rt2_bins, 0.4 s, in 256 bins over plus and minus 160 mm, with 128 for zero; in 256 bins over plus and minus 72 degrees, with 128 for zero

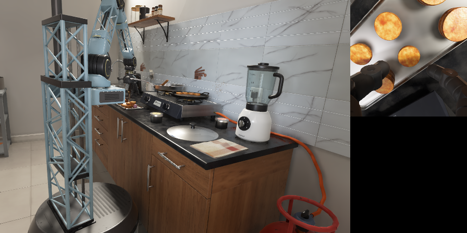R 498 357 889, 0 0 -100, 81 58 0, 58, tips 0 -42 176, 30 124 157, 0 39 178, -30 122 159. Base. Camera -464 -1168 1157, 68 69 -23, 72 -69 7

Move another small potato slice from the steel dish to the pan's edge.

0 127 128 123 128 128 128 158 128 128 128 128 128 128 128 128 128 128 128 128 128 128 128
